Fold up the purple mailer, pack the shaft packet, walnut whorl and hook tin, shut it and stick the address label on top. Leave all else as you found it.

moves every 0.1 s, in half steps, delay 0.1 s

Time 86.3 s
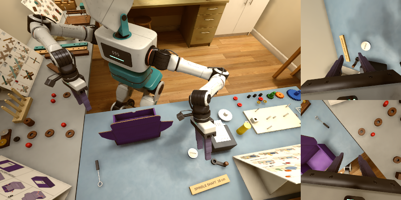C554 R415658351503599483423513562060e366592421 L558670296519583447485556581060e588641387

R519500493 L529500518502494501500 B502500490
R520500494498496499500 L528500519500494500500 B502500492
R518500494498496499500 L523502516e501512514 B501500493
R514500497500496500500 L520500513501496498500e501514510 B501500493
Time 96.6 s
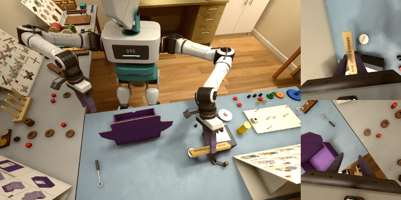C554 R421658348504598483419514558060e360596406 L566670300522583448480556581030e590619399

R466500510500508500500 L452500468500508500500 B497500519
R467500508500508500500 L453498469498508499500 B497500519
R470500507502508501500 L455500470499508502500 B497500518
R471500508502508501500 L459500470499508502500 B497500517
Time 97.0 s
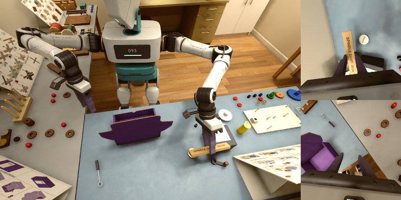C554 R421658348505598483419514558060e358599405 L565670300522583448481556581030e587617401

R471500508500508500500 L459500470500508500500 B497500516
R473500507500506500500 L460498473498506499500 B497500515
R474500508500506500500 L464498475498506499500 B498500514
R474500508500506500500 L467500477500506500500 B498500513
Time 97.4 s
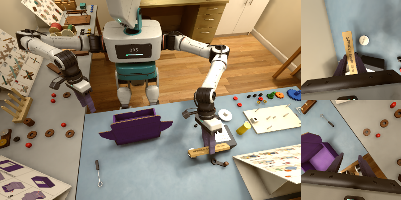C554 R420658349504598483420514558060e357600404 L564669300521582448481556581030e584617402

R475500506500506500500 L467502477500506500500 B498500512
R480500506500506500500 L469500481500506500500 B498500510
R482500506e490498513 L473500483 B498500509
R484500504502504501500 L475500483500504500500 B499500508
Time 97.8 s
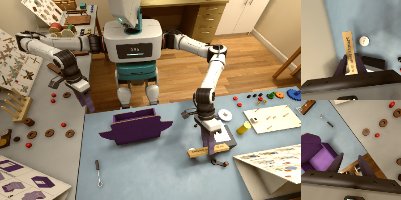C554 R419658349504598483420514559060e356602403 L563670299521583448482556581030e581617402

R485500505500504500500 L479498485498504499500 B499500507
R486502503500504500500 L480500487500504500500 B499500506
R488500504 L485498491 B499500505
R492500502500502500500 L486500492500502500500 B499500504
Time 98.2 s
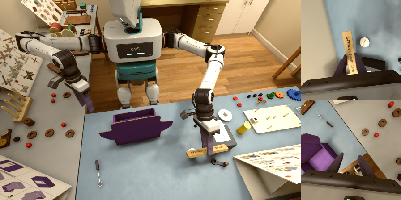C554 R419658349504598483421514559060e355603404 L562669298521583448482556581030e579617402

R492500502500502500500 L490502494
R493500503 L491500495500502500500
R493500503500502500500 L491498495
L493500496500502500500
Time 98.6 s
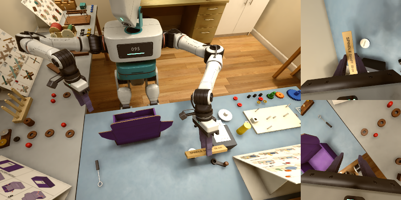C554 R418658350504598483421514560060e354604404 L561669297520583448483556581030e577617402

hold
hold
R500500500 L490500548506500501500
L478500594513500501500
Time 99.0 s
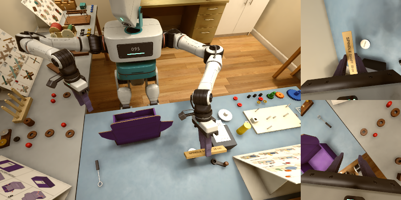C554 R417658350504598483422514560060e354604404 L560670298520583448483555582030e576617401

L474498615516500500500
L474500620518498502500
L473500622520498503500
L473500624520498503500
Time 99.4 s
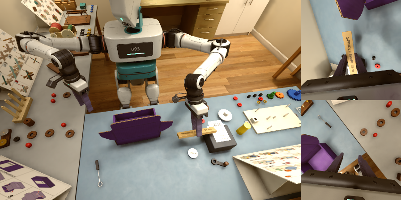C554 R417658350504598483422514560060e354604404 L554669324519588457483546587030e586614410

L472500623520498503500e526484537
L471502620520500503500
L460500604520500503500
L444500580520498503500
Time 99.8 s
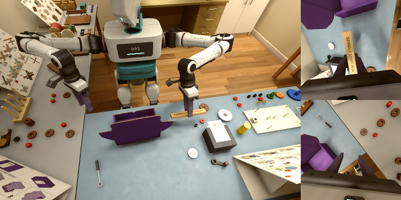C554 R417658350504598483422514560060e354604404 L547670350518593469482534592030e592612419

L416498538520498503500
L391498499520500503500
L378498481520500503500e400478418
L378498477517500503500e392482427
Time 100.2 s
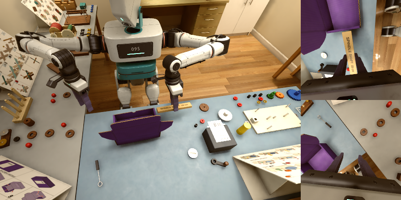C554 R417658350504598483422514560060e354604404 L527669356517597483480520596030e583609409

L379496475514500504500
L378496477514500504500
L379496475514500504500
L383498477512500503500
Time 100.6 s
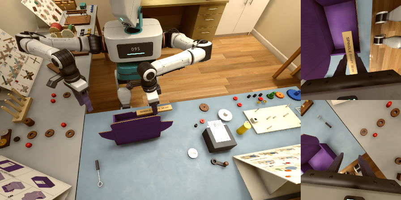C554 R417658350504598483421514560060e354604404 L500668351515599496480507598030e557606395

L399502481508500502500
L422510483503500502500
L450530486
L474550489
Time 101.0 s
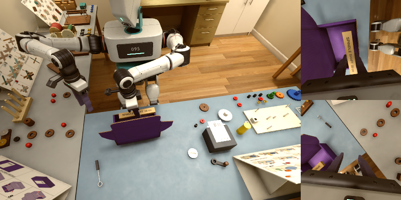C554 R417658350504598483422514560060e354604404 L480670347514599503479500598030e532609389

L491568492
L500578493
L502576497
L502566497
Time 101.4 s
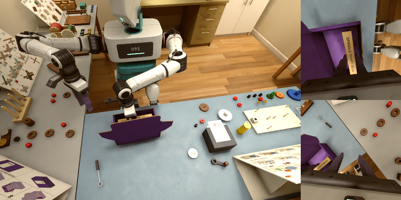C554 R417658350504598483421514560060e354604404 L478685346514599503479500598030e530616388

L501544498
L501522498500500500514
L500510500
hold
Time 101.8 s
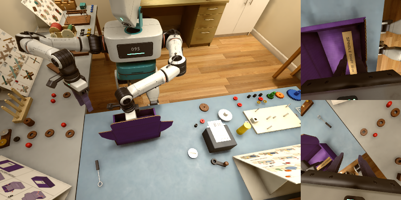C554 R417658350504598483422514560060e354604404 L478694345514599503479500598030e530622387

hold
hold
hold
L500498500
L500494500
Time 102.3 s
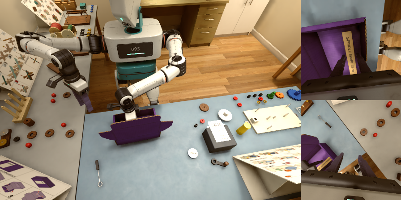C554 R417658350504598483422514560060e354604404 L478694345514599502479500598044e530622387

L500484500
L500456504
L499424509502504501500
L503406514502518501500
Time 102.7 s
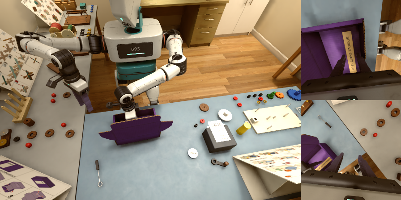C554 R417658350504598483422514560060e354604404 L478689346514599502479500598044e530619387

L515406518501534503540
L551434520501544503540
L591468520502546504540
L618490518503548502540
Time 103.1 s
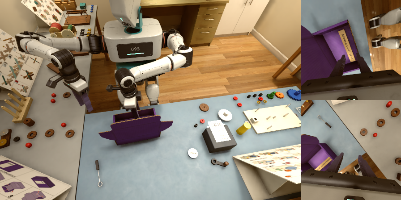C554 R417658350504598483422514560060e354604404 L483671349512599499502500600044e538610389

L630500518502548501521e625500537
L631502519502548501500
L631504519502548501500
L631510524502548501500
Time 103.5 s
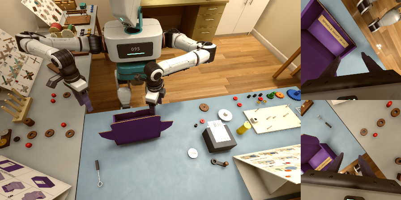C554 R417658350504598483422514560060e354604404 L510669353509599496539501592086e566610397

L629516530501548498500
L626522535499548497500
L624526538501548498500
L623526540501548498500e575528600
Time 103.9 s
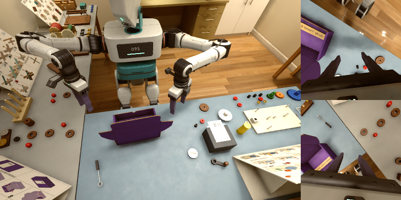C554 R417658350504598483422514560060e354604404 L539672360506599492570502572086e590616414

L622526542499548497500e565528608
L622526542498548496500e553528610
L619526540498546496500
L597520533499538497500
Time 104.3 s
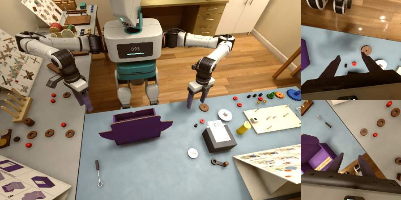C554 R417658350504598483422514560060e354604404 L566678369504599488591502541086e605623438

L568514523500528496500
L536506510500514496500
hold
L500500500500500500500
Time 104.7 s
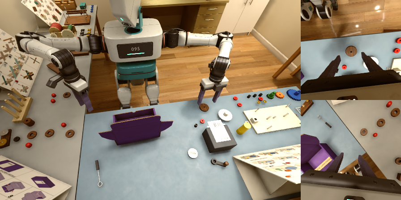C554 R417658350504598483422514560060e354604404 L582681374503599487598500521086e609627451

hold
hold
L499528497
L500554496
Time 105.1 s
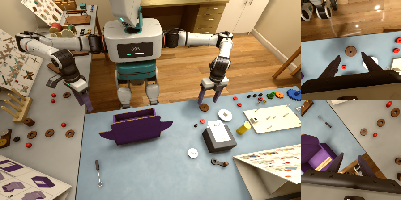C554 R417658350504598483422514560060e354604404 L582681374502599487598500520086e609627451

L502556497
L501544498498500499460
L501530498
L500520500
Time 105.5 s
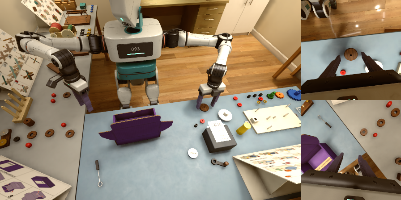C554 R417658350504598483421514560060e354604404 L582692373503599486598500520086e609630452

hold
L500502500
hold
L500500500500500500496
